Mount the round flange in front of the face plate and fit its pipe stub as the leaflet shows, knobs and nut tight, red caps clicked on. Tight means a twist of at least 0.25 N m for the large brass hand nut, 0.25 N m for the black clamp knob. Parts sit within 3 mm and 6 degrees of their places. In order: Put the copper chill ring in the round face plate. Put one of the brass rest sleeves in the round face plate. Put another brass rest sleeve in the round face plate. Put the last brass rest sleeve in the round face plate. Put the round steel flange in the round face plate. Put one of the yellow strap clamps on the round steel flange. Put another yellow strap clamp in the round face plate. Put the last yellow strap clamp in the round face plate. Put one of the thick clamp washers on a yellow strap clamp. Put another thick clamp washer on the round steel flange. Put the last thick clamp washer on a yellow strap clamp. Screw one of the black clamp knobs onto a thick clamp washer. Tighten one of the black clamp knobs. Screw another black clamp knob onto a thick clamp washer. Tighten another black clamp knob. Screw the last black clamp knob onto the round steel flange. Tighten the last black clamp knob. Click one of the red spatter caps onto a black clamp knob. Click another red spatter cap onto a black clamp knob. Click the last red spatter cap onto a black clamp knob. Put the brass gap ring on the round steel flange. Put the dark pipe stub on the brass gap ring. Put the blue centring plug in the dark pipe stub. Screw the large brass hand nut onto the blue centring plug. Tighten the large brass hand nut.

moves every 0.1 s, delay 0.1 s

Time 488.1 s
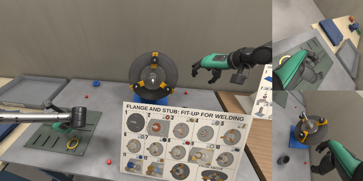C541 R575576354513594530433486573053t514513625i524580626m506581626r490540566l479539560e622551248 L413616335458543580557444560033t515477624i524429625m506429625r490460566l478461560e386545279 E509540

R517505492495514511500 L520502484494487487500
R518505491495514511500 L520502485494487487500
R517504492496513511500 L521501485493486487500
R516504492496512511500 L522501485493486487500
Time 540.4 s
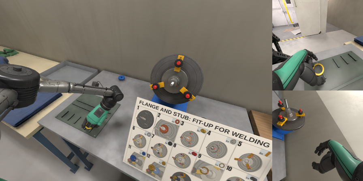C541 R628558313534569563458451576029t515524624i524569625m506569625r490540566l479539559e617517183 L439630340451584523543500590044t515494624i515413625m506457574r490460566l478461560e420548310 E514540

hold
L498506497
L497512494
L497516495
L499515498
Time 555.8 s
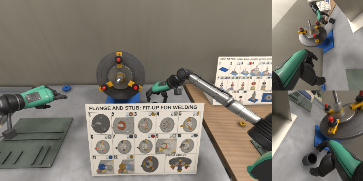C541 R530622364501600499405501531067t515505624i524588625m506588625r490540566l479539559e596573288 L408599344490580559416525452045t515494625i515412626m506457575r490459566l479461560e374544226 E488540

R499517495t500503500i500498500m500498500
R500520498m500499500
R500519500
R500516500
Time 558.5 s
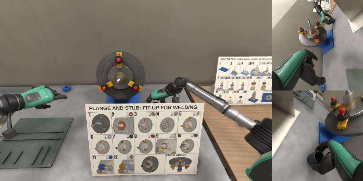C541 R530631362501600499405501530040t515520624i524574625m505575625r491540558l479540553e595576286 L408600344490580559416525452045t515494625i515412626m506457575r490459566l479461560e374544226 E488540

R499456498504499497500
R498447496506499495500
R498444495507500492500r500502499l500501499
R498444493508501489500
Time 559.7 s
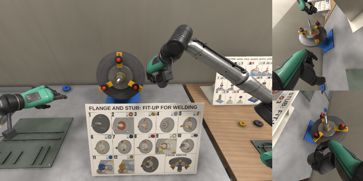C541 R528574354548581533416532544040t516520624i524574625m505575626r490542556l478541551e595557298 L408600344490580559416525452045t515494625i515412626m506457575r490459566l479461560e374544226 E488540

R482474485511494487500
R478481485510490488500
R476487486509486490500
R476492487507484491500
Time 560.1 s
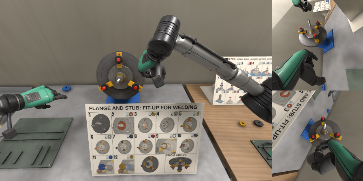C541 R520565349555566551417540538040t516520624i524574625m505575626r490542556l478541551e588554304 L408600344490580559416525452045t515494625i515412626m506457575r490459566l479461560e374544226 E488540

R476497488506483493500
R475500489505483495500
R476503489504482495500
R476504489503482495500t501536487i497481495r500501499
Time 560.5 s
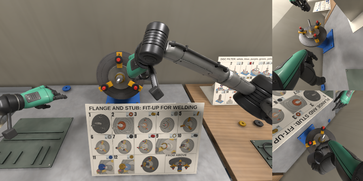C541 R509565345546557568413545520040t516520624i524574625m505575626r490542556l478541551e584554306 L408599344490580559416525452045t515494625i515412626m506457575r490459566l479461560e374544226 E488540

R476505490503482496500
R476506491503481497500
R477507491503481496500
R477507491503482496500
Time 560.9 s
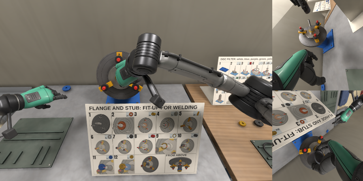C541 R500567342531552580413550501040t515520624i524574625m505575626r490543556l478541551e583555306 L408600344490580559416525452045t515494625i515412626m506457575r490459566l479461560e374544226 E488540

R476507492504482496500
R476507492504481496500
R477507493504482496500
R480508499503484496500
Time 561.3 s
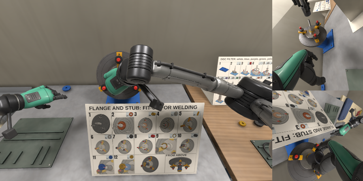C541 R487571339509546588420556479040t515520624i524574625m505575626r490543556l478541551e580556307 L408600344490580559416525452045t515494625i515412626m506457575r490459566l479461560e374544226 E488540

R484512511503487497500
R490513521502492498500
R496513526
R499511524
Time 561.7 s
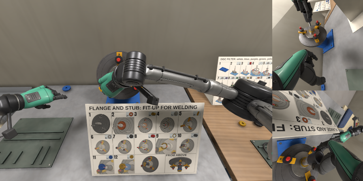C541 R482575345499543590425559471040t515520624i524574625m505575626r490543556l478541551e579557307 L408599344490580559416525452045t515494625i515412626m506457575r490459566l479461560e374544226 E488540

R500508518
R500504511
R500501505
hold
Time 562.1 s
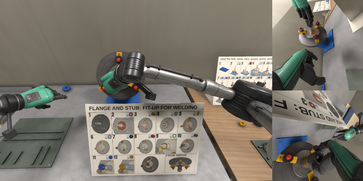C541 R482579352499544590425559471040t515520624i524574625m505575626r490543556l478541551e579558307 L408599344490580559416525452045t515494625i515412626m506457575r490459566l479461560e374544226 E488540

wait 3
R500500501501499501500
R500501502502498501500
R501501502502498501500
R501501501
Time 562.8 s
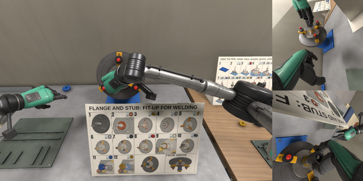C541 R482579353497542591425559470040t515520624i524574625m505575626r490543556l478541551e580559306 L408600344490580559416525452045t515494625i515412626m506457575r490459566l479461560e374544226 E488540

R500501503
R499501504501500500500
R499501505
R500501504
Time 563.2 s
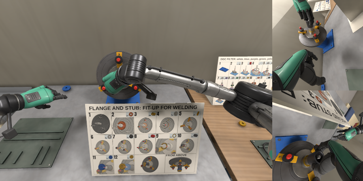C541 R482580354497541591425559470040t515520624i524574625m505575626r490543556l478541551e580559306 L408599344490580559416525452045t515494625i515412626m506457575r490459566l479461560e374544226 E488540

R501500503
R501500502
hold
hold
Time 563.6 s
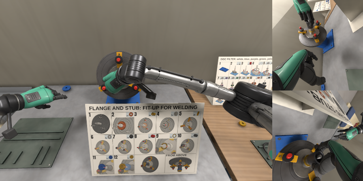C541 R482581356497541591425559471040t515520624i524574625m505575626r490543556l478541551e580559306 L408599344490580559416525452045t515494625i515412626m506457575r490459566l479461560e374544226 E488540

hold
R500502506
R500505513
R500506515
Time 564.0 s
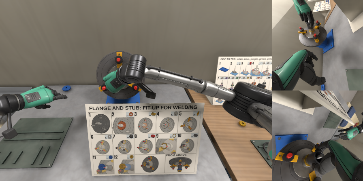C541 R482582358496541591425559471040t515520624i524574625m505575626r490543556l478541551e580559306 L408599344490580559416525452045t515494625i515412626m506457575r490459566l479461560e374544226 E488540

R500505513
R500504510
R500502506t501535488i498480495m501481493
R500500502
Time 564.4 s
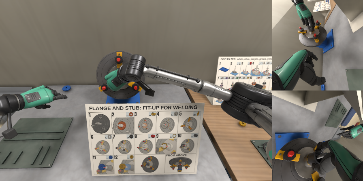C541 R481584363496541591425559470040t515520624i524574625m506575626r490543556l478541551e579560306 L408599344490580559416525452045t515494625i515412626m506457575r490459566l479461560e374544226 E488540

hold
hold
R501501502t502527493i498485497m500485496 Lt500504500i500496500
Rt500509498i499495499m500495499
Rt500499500i500501500m500501500
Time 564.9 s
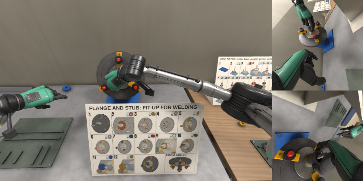C541 R481584363496541591425559470041t514519624i525574625m507576626r490543556l478541551e579560306 L408599344490580559416525452049t515497625i515409626m506457575r490459566l479461560e374544227 E488540

Rt500499500i500501500m500501500
Rt500499500i500502500m500501500
Rt500498500i500502500m500502500
R500500500t500494500i499505500m500505500r500499501l500499501
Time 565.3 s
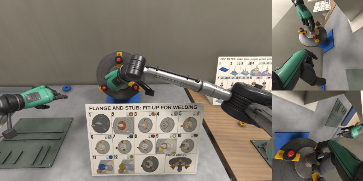C541 R482584363496541591425559471046t514517624i525578625m507579626r490543556l478541551e579560306 L408600344490580559416525452050t515497625i515408626m506457575r490459566l479461560e374544226 E488540

Rt501490500i499511500m500511499r500499502l501498503
Ri499508500m499508499r500498506l501498505
Ri500502500m499502500r500499504
R500499497t500499500r500497504 L499499500
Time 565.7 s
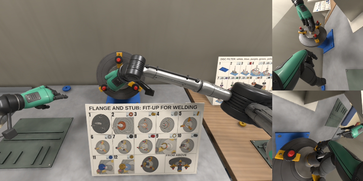C541 R481584363497541591425559471064t515508624i524587625m506588625r490541561l479539556e578560306 L408599344490580559416525452050t515497625i515408626m506457575r490459566l479461560e374544226 E488540

R501493486m500498500r500498503l500500502 L496492500499495498500
R501487473r500499503e506494500 L490486500498490496500
R501482464499501502500l500500502 L481489500496486495500
R503481463498502504500r500501502l500500502 L473498499495483494500
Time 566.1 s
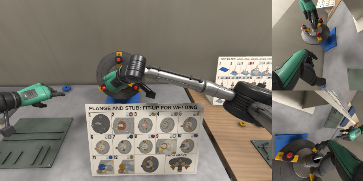C541 R482581356496541591425559471062t515508624i524585626m506586625r490539564l479539558e580559306 L405596344488581557421527444050t515497625i515408626m506457575r490459566l479461560e374543225 E488540

R506481474497504508500 L468505499495482493500
R510480488495506513500 L466510500495482493500
R515476498494507516500 L466511501495482493500
R521472503494507517500 L467510501495482494500
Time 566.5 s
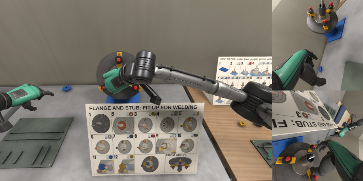C541 R486571347496546589413543474062t515508624i524585626m506586625r490540565l478539559e587558303 L390600343483588545444529422050t515497625i515408626m506457575r490459566l479461560e373541224 E488540

R526467507495506516500 L468508500495482494500
R530464510495506516500 L469507500495482494500
R533465512495506517500 L470506500495481493500
R535468515495506517500 L471505500495481493500
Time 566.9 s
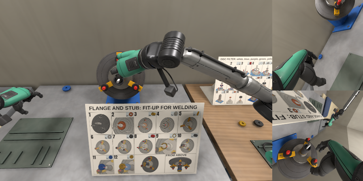C541 R497557350492551585404519480062t515508624i524585626m506586625r490540565l478539559e599554296 L376603343481592534469527409050t515497625i515408626m506457575r490459566l479461560e373542224 E488540

R537475517494507516500 L471504501495482494500
R538483518494508515500 L471503501494482494500e501499507
R540493519494509514500 L470503501495483494500e501499508
R541500521493509514500 L470502500496484494500e501500508
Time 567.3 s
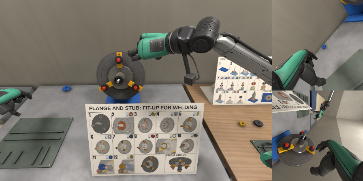C541 R511550356489556582401498488062t515508624i524585626m506586625r490540565l478539559e609551288 L365605343483596523493522403050t515497625i515408626m506457575r490459566l479461560e374542226 E488540

R542509522492510513500 L473504500496487495500e501499509
R542513522492510513500 L477501501498491497500e501500507
R541516521493510512500 L487501500499496499500
R538514520494509510500
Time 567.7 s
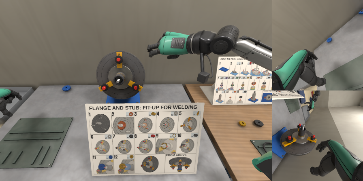C541 R530555366489564576403476506062t515508624i524585626m506586625r490540565l478539559e620543273 L355606342486598516511518402050t515497625i515408626m506457575r490459566l479461560e374542230 E488540

R531511515495507507500
R523506510496505505500 L500499500
R512502505
hold
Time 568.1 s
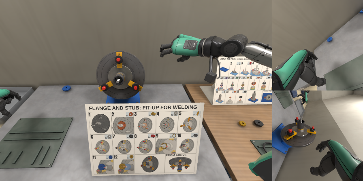C541 R540558371489567574406469515062t515508624i524585626m506586625r490540565l478539559e622540270 L355606342486598516510518402050t515497625i515408626m506457575r490459566l479461560e374542230 E488540

R500500500500500500500
L500500500
hold
B500501498
B500506489
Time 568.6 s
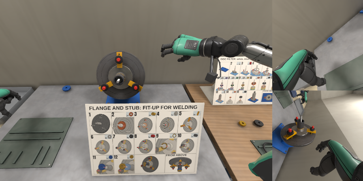C541 R540558371489567573406469515062t515508624i524585626m506586625r490540565l478539559e622540269 L355606343486598516510518402050t515497625i515408626m506457575r490459566l479461560e374542230 E488540

B501514473
B501524456
B502531444
B502535438
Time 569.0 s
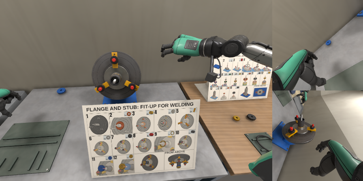C541 R540558371489567573406468515062t515508624i524585626m506586625r490540565l478539559e620540266 L354605342485598516510518402050t515497625i515408626m506457575r490459566l479461560e371542232 E488540

B502534439
B502529446
B501521460
B500511478
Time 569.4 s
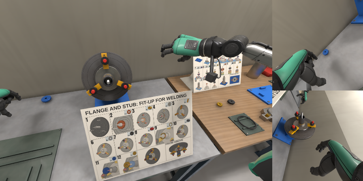C541 R541558371490567574406469515062t515508624i524585626m506586625r490540565l478539559e623540268 L355606343486598516510518402050t515497625i515408626m506457575r490459566l479461560e374542232 E488540

B499507487
B497512478
B495523461
B493531447
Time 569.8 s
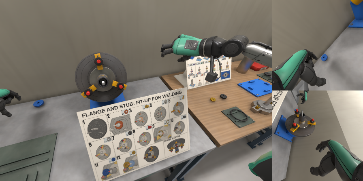C541 R540559371489567573406468515062t515508624i524585626m506586625r490540565l478539559e620540269 L354605342485598516510518402050t515497625i515408626m506457575r490459566l479461560e373542229 E488540

B492536439
B492536438
B493532445
B495523458
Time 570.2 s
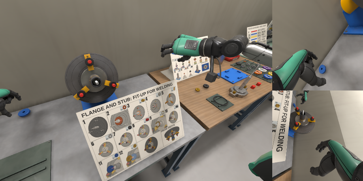C541 R541558371489567574406469515062t515508624i524585626m506586625r490540565l478539559e622540268 L355606343486598517511518402050t515497625i515408626m506457575r490459566l479461560e374542232 E488540

B497512476
hold
hold
hold
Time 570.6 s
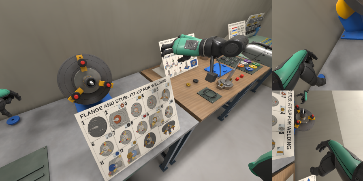C541 R540558371489567573406469515062t515508624i524585626m506586625r490540565l478539559e622540269 L355606342486598516510518402050t515497625i515408626m506457575r490459566l479461560e374542230 E488540

hold
hold
hold
hold
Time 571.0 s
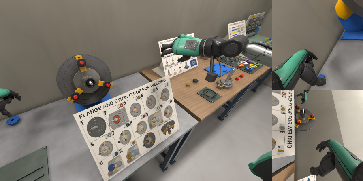C541 R540558371489567573406469515062t515508624i524585626m506586625r490540565l478539559e622540270 L355606343486598516510518402050t515497625i515408626m506457575r490459566l479461560e374542230 E488540

hold
R501501500 L501500500
R500506500e500509501 L500506500e501517498
R499513500e499519501 L500514500e501533497
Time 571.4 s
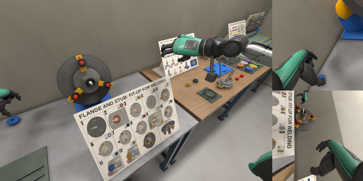C541 R540558371489567573406469515062t515508624i524585626m506586625r490540565l478539559e622541269 L355606343486598516510518402050t515497625i515408626m506457575r490459566l479461560e374544230 E488540

R499519500e499525501 L500520499e502540496
R500513500e500521501 L500513501e502535496
Re500512500 L499504500e503526496
hold
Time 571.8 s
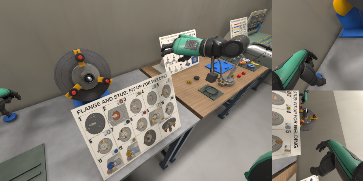C542 R541558369489567573406469515062t515508624i524585626m506586625r490540565l478539559e622542268 L355606341486598516510518402050t515497625i515408626m506457575r490459566l479461560e376552226 E488540

hold
hold
hold
E502500
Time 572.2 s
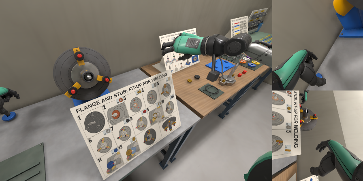C542 R541557369489567574406469515062t515508624i524585626m506586625r490540565l478539559e622543268 L355605341486598516510518402050t515497625i515408626m506457575r490459566l479461560e376552227 E488540

E518500
E548500
E582500
E609500
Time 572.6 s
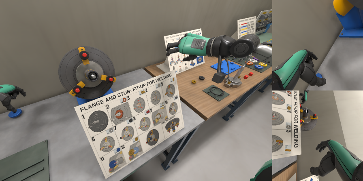C542 R555558364497567574408469524062t515508624i524585626m506586625r490540565l478539559e625543255 L367605355487598518500518402050t515497625i515408626m506457575r490459566l479461560e376552239 E494540

E620500
E612500
E586500
hold
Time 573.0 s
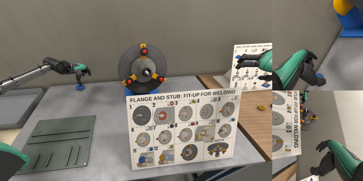C542 R611558324531567567430469564062t515508624i524585626m506586625r490540565l478539559e624543195 L441605402497598521455518412050t515497625i515408626m506457575r490459566l479461560e395552295 E521540

hold
hold
hold
hold
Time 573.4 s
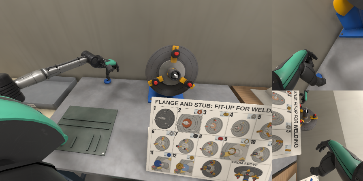C542 R622558310539567563438469572062t515508624i524585626m506586625r490540565l478539559e619543180 L462605408500598522445518419050t515497625i515408626m506457575r490459566l479461560e404553308 E528540

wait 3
Lt500503500i502497500m500500508
Lt500508500i505492500m499492528
Lt500512499i506488499m499465545
Lt500511498i507490498m501443538
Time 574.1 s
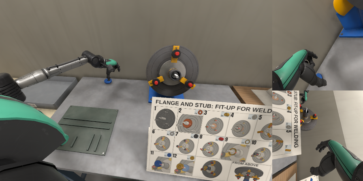C542 R622558310539567563438469572062t515508624i524585626m506586625r490540565l478539559e619543180 L462605408500598522445518419068t515506624i519400626m505446607r490459566l479461560e404553308 E528540

Li502495499m501456520
Li502498499m501474502
Lm500488500
hold
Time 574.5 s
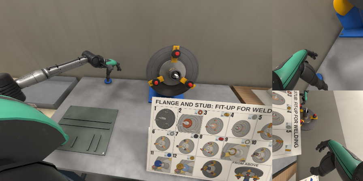C542 R622558310539567563438469572062t515508624i524585626m506586625r490540565l478539559e619543180 L462605408500598522445518419096t515512623i523398625m506398625r490459566l479461560e404553308 E528540

Lm500496500
hold
hold
L498501503498496500500t500494502i501499500m500502500
L496504507497492500500t500489502i501504500m500507500
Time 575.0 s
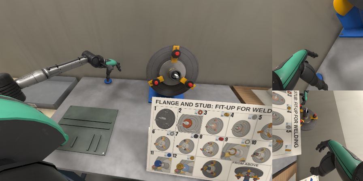C542 R622558310539567563438469572062t515508624i524585626m506586625r490540565l478539559e619543180 L462606409499598521446517417096t515511623i523399626m506394625r490459566l479461560e405553308 E528540

L493511511496488499500t500491501i500509500m500512500
L489518515495486499500i500509499m500512500
L483521518493485499500t500497500i500502499m500505500
L478520520493485499500
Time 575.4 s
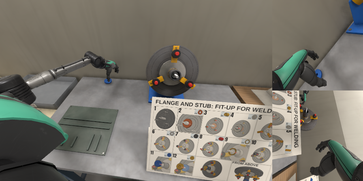C542 R622558310539567563438469572062t515508624i524585626m506586625r490540565l478539559e619543180 L459611413498599514461512409079t515502624i524408625m506407625r490459566l479461560e408556310 E528540

L473517521494485499500t500491501i500503501m500504500r500500499l500500499
L471515521494487499500t500499500i500502500m500502500r500501500l500501500
L476513516495490499500t500496500i500503500m500502500l500501500
L483511511497492499500t500487500i500507500m500507500r500500498l500500498
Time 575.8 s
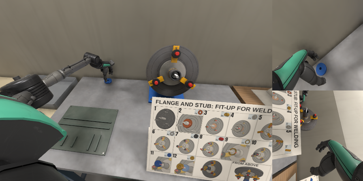C542 R622558310539567563438469572062t515508624i524585626m506586625r490540565l478539559e619543180 L447619422499600502481502402072t515497625i524410625m506409625r490460566l479461559e420559316 E528540

L490510506498495499500t500501499i500499500m500499500r500500501l500499500
L495508503499497500500t500505499r500500501
L498506502m500493500
L499504502
